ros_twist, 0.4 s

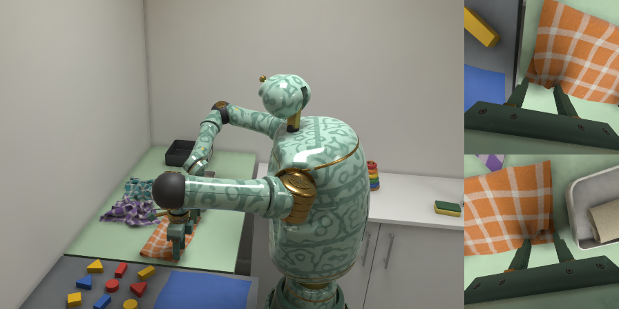R 438 -97 20, 0 0 -100, 1 -100 0, 44. L 442 117 22, 0 -1 -100, 0 -100 1, 50. Base. Camera 128 1188 857, 13 -91 -40, -99 -15 3

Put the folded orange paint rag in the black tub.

right_twist: {linear: {x: 0.001, y: -0.023, z: 0.021}, angular: {x: 0.00, y: 0.00, z: 0.01}}
right_gripper: {position: 0.044}
left_twist: {linear: {x: -0.001, y: 0.027, z: 0.018}, angular: {x: 0.01, y: 0.00, z: 0.01}}
left_gripper: {position: 0.050}
cmd_vel: {linear: {x: 0.000, y: 0.000}, angular: {z: 0.000}}
